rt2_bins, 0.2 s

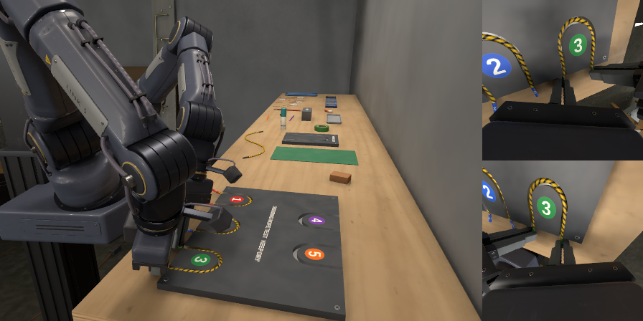R 305 -394 880, -22 34 -91, 7 -93 -37, 4. L 314 -316 877, -19 -32 -93, -37 -85 37, 4. Base. Camera 489 -828 1215, -9 94 -33, 100 9 -1

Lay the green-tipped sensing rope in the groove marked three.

0 127 129 127 129 122 109 255 129 129 128 128 128 117 255 128 128 128
